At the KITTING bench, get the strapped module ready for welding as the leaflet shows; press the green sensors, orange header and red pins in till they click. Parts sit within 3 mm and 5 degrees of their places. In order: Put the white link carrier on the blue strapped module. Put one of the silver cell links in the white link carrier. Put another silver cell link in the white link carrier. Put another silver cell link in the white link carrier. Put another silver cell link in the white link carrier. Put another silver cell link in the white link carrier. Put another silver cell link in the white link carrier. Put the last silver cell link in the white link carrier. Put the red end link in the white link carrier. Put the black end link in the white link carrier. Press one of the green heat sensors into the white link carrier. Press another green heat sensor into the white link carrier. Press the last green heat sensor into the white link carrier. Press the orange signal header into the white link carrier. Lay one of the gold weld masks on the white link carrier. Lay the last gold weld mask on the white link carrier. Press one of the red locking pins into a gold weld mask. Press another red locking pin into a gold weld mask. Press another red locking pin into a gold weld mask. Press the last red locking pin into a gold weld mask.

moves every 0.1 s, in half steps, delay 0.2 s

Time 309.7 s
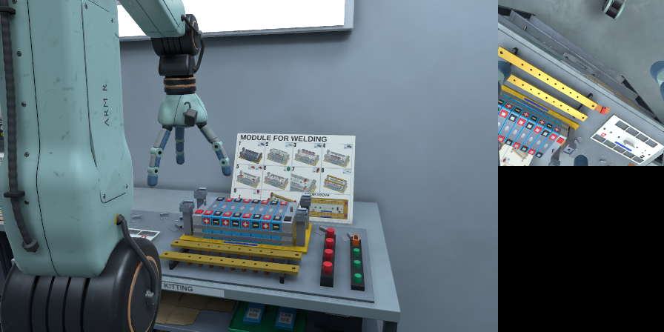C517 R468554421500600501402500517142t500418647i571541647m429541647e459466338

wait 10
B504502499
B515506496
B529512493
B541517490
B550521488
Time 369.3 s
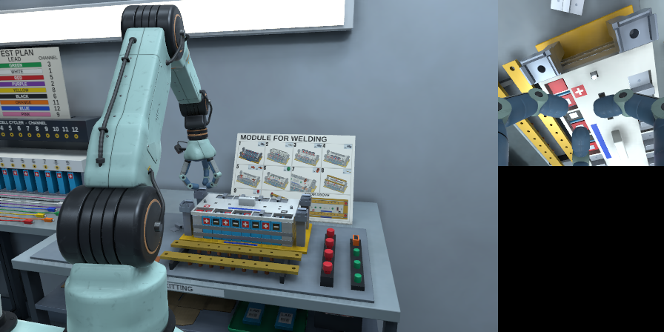C517 R461595505505600495589497546028t500478633i519511633m481511632e455489431

R426588534499468504500
R455602521500482502500
R480600510
R495578503
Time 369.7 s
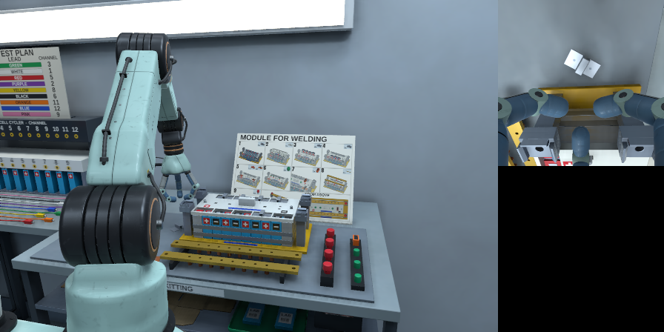C517 R442610514505600494573500568028t500478633i519511633m481511632e446501442

R500548500
R502522500
hold
hold
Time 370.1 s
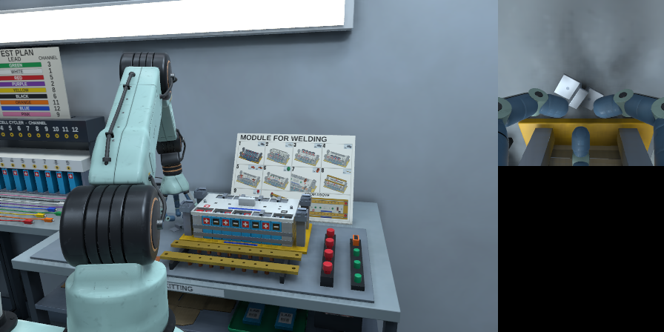C517 R441625515505600494573500569028t500478633i519511633m481511632e444510448

hold
R500512500
R502524500
R502530500
R500526498
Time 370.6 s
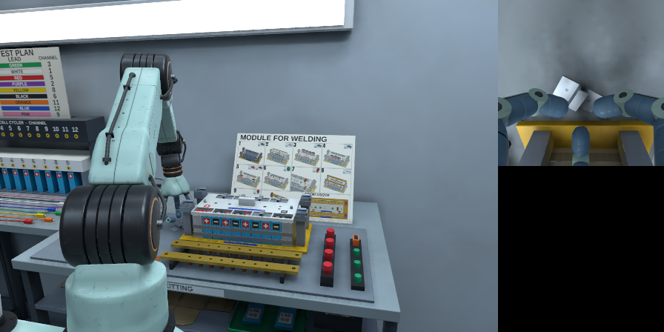C517 R441626515505600495573500569028t500478633i519511633m481511632e444511449

R500516498
hold
hold
R500500500t500506500i496497500m504498500
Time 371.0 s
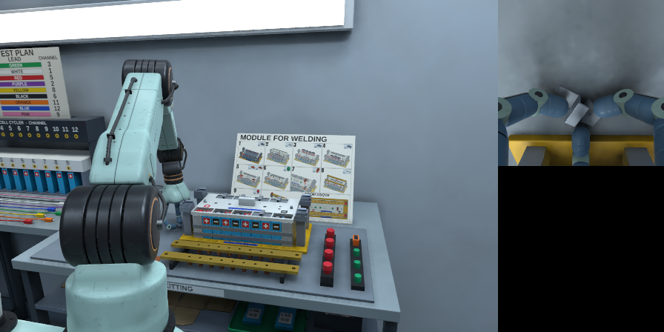C517 R441631515505600495573500569028t500478633i519511633m481511632e444513451

hold
Ri496497500m504498500
Rt500504500i495498500m504498500
Rt500500499i499500499m500500499
Rt500502498i496498497m503498498
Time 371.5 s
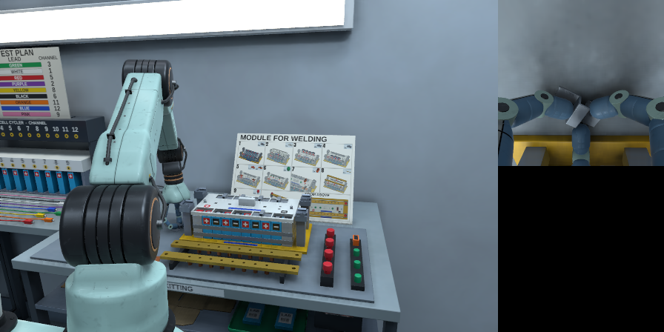C517 R441631515505600495573500569019t500483633i515509633m484509633e444514451

Rt500505496i494495495m506496495
Rt500506496i493494495m508494495
Rt500505497i496496497m506495496
Rt500504498i499497499m503496498
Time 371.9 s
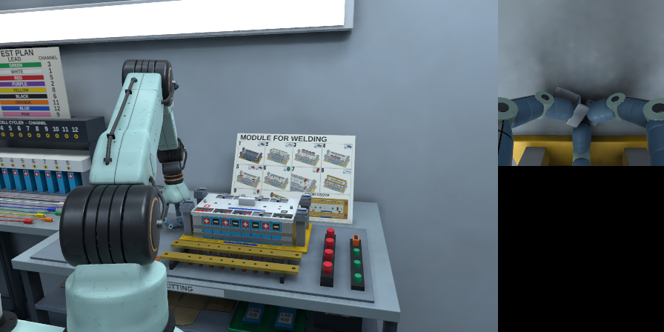C517 R441631515505600495573500569015t500484632i512508631m486509631e444513451

Ri500497499
Rt500504497
Ri501497499m503496497
R500498500
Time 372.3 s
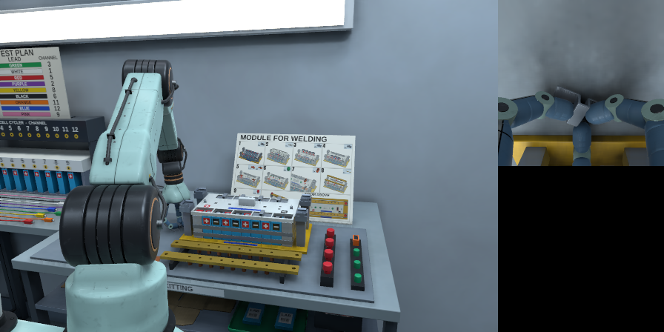C517 R441631515505600495573500569014t500484632i511508631m487509632e444514451

R500486500
R500468500
R500436500m502495498
R505410497
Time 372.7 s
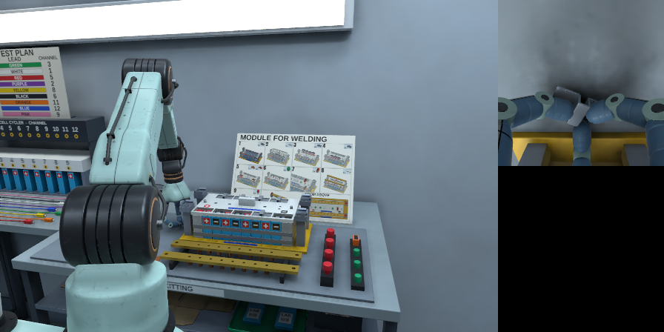C517 R441629515505600495573500569014t500484632i512507631m487509631e444513450

R514392493500490502500
R523388488500474502500t500505497i499496499m503495497
R539396481502454502500t500506496m504494496
R552414474501438504500t500507496i498495498
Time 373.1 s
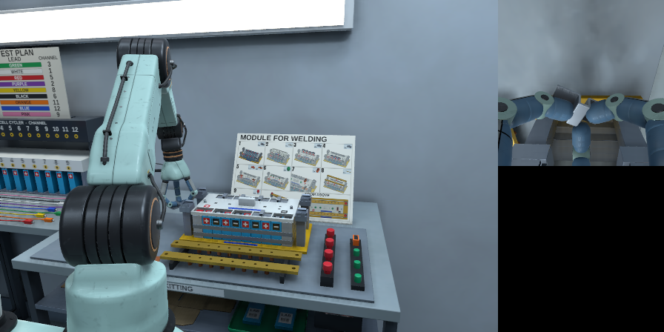C517 R443609514504600496569500573014t500483632i512507631m487508631e446503444

R562434468501428504500
R564456466502424502500
R564478468502424500500
R564490468502424500500
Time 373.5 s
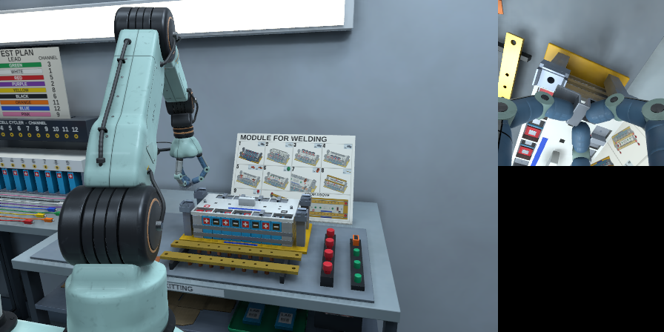C517 R454592508503600500528499596014t500484632i511507631m487508631e451490432

R564500468502424500500
R564508468504422499500
R564514468504422499500i499494498
R562520468505424497500
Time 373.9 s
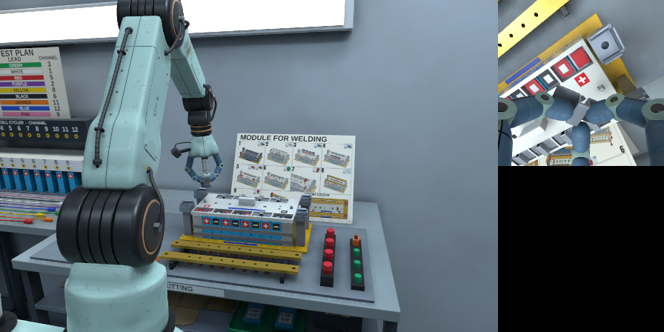C517 R468590501502600504472497596014t500484632i511507631m487508631e456484424

R562528468505424497500
R562534468503424495500
R559540469503428495500
R553544472505436495500
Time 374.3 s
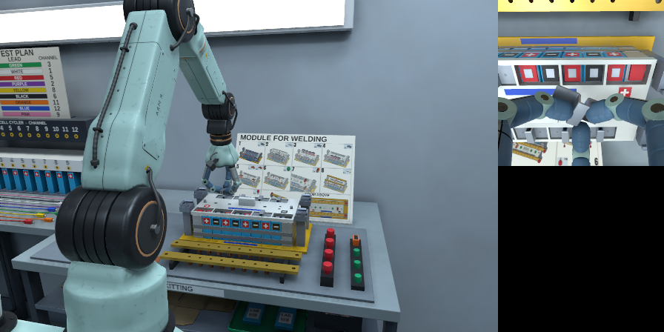C517 R482595494501600509424495565014t500483632i511507631m487508631e462482420

R537540481503462496500i500494499m504494496
R519532490500486498500
R504518499t500505497i501496500m502494497
R500506500m501496498
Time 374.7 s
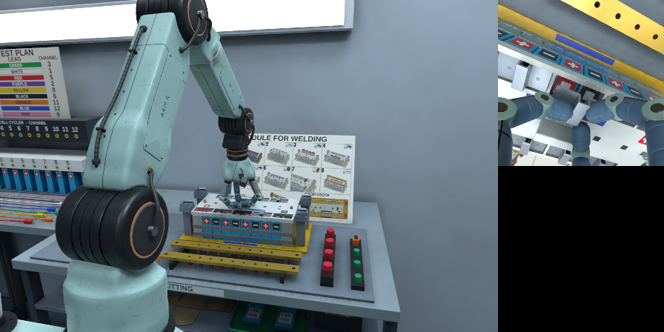C517 R492604489500599511405496532014t500483632i512507631m487507631e467484421

Ri501497499
Rt500506496
hold
R500504502498500500500
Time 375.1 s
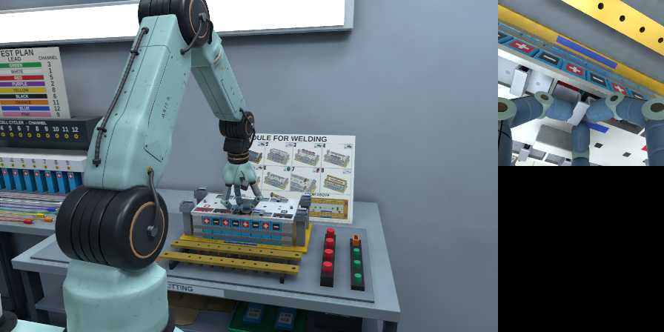C517 R492606489500599511405497532014t500483632i512507632m487507631e467484422

R500508502496498501500
R502510502496498501500
R502510502
R500510500
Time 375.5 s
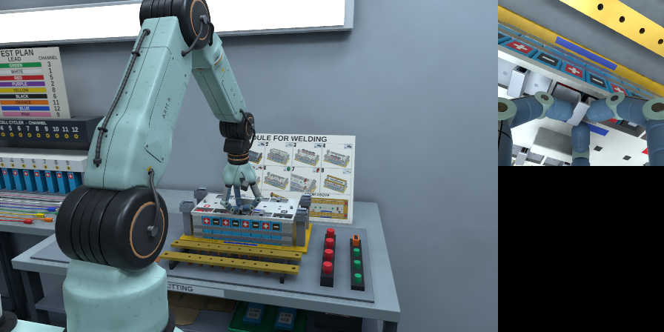C517 R492607489500600509405497531015t500483632i513507631m487507631e468485423

R498510500
R500506500
R500500500t500506496i499496498
Rt500507496m502495498
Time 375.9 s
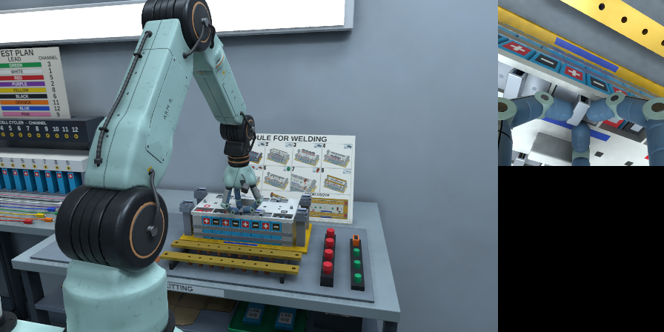C517 R492608489500600509405497531014t500483632i513507631m487507631e468486424

Ri499495498
hold
Rt500506496
hold
Ri499496498m502496498
Rt500503498i499498499m501498499
Rt500499500i501500500m499500500
Rt500497500i502501500m498501500
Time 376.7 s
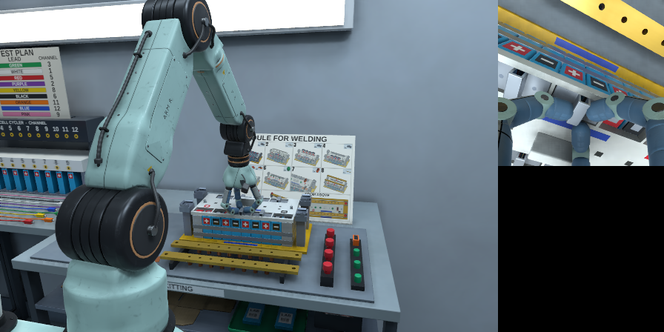C517 R492608489500600509405497531014t500483632i513507631m487507631e468486424

Rt500497500i503502500m497502500
hold
Ri502501500
Rm497501501
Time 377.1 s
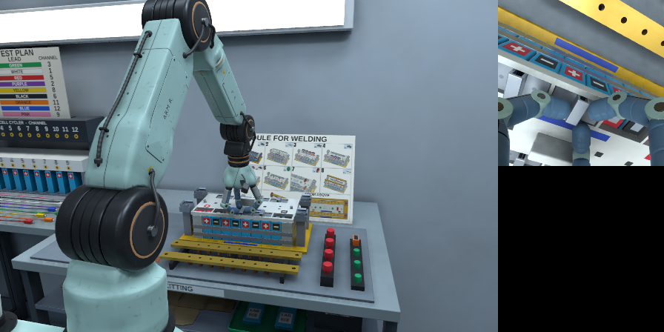C517 R492608489500600509405497531019t500480632i515508631m486508630e468486424

Rm497501501
R500490502m496501501
R500476502
R483456511500494500500t500499500i501501500m495501501
R454440523500486500500i502501500m498501501
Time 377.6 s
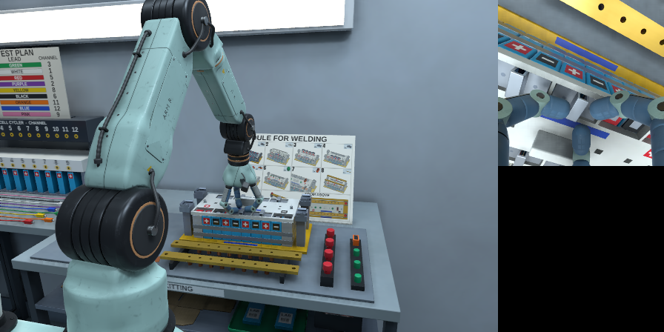C517 R492607489500600509405497531022t500480632i516509631m484509631e468486424

R423446537500476500500i503502501
R400466549500466502500t500499501m500501501
R388488557500460502500
R383504560502458502500
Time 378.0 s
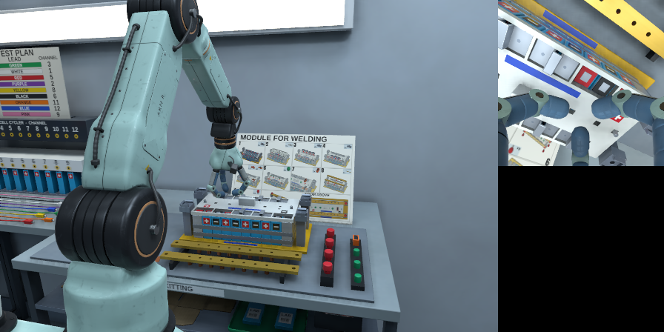C517 R480596495499600509402497518026t500479632i518510632m481510632e463483421

R382512559504458503500
R384518558504460503500
R386522558504460503500
R386526558504460503500
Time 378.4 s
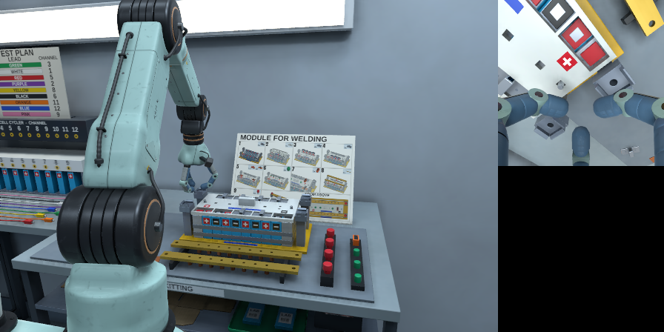C517 R454597508495599509401497487028t500478633i519511632m481511632e455487428

R384532558504460503500
R386536558505460503500
R388538558506460501500
R388540557506460501500
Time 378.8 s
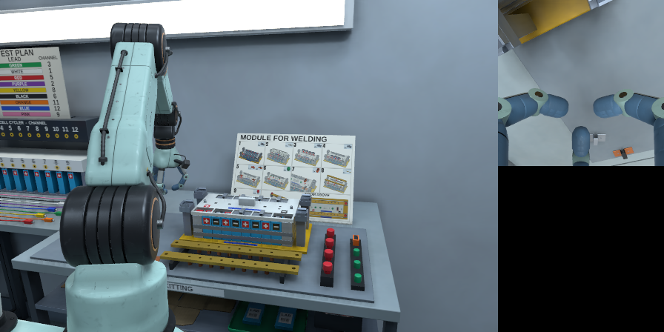C517 R429603521492599509409496458028t500478633i519511632m481511632e445496438

R388546557505460503500
R393550555507462504500
R397554552507466504500
R407558546506470501500
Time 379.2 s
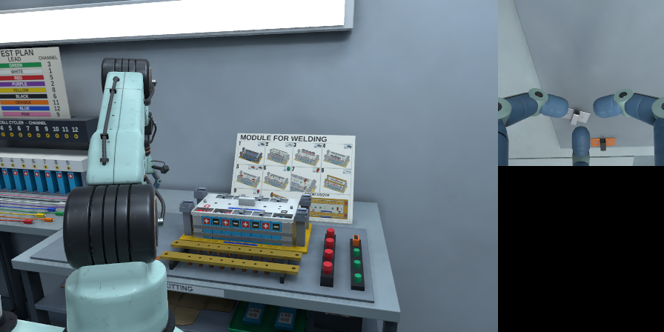C517 R405611533489599509426498433028t500478633i519511632m481511632e433512449

R433554535504480501500
R463544521504490503500
R486528509
hold
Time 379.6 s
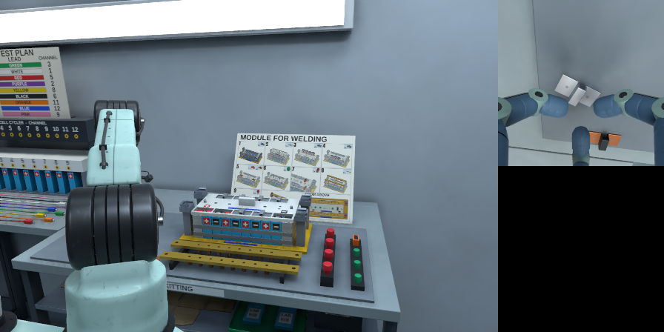C517 R387623541487599509440499420028t500478633i519511632m481511632e423535456

hold
hold
hold
R500512502
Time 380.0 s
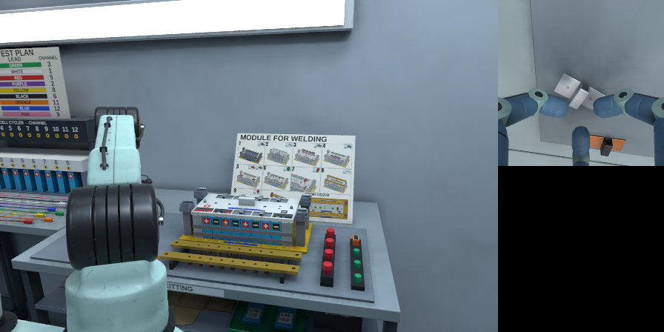C517 R386625542486598510441499420028t500478633i519511632m481511632e422539457

R500524502
R500530502
R500526500
R500516500
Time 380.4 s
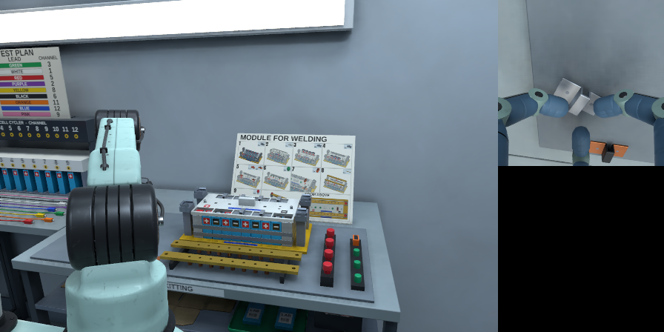C517 R386628542486598510440500420028t500478633i519511632m481511632e422541457

hold
hold
Rt500506500i496498500m504498500
hold
Ri496498500m504498500
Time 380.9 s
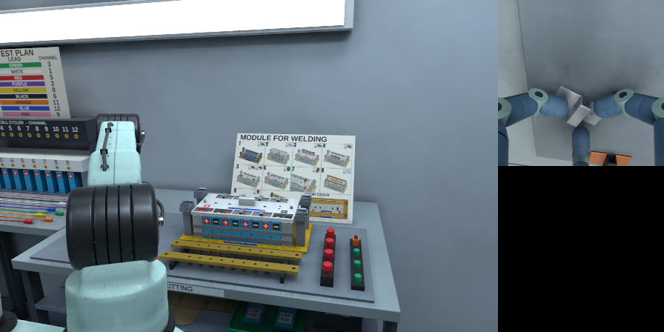C517 R386631543486598510440500420028t500478633i519511632m481511632e421543457

Rt500504500i496498500m504497500
Rt500499500i500499500m500499500
Rt500502498i497498498m503498498
Rt500504496i494496495m506496495
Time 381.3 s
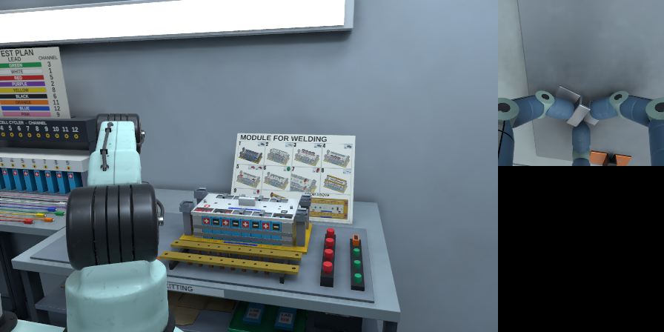C517 R386631543486598510440500420018t500484633i515509633m485509633e421543457

Rt500507495i492495494m508495494
Ri494496496
Rt500507497m506495496
Ri498495499m506494496
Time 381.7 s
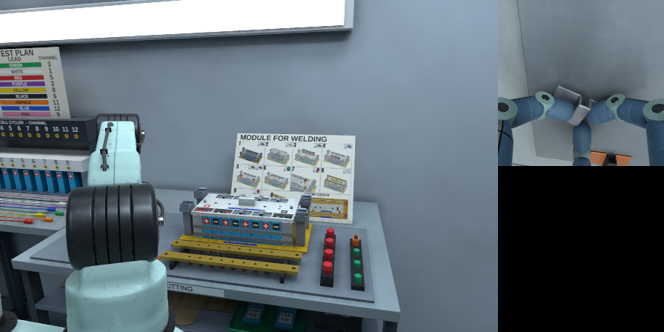C517 R386631542486598510440500420013t500484632i511508630m488508631e421543457

hold
hold
R507490495t500505497i501496500m502495498
R519476490500504500500
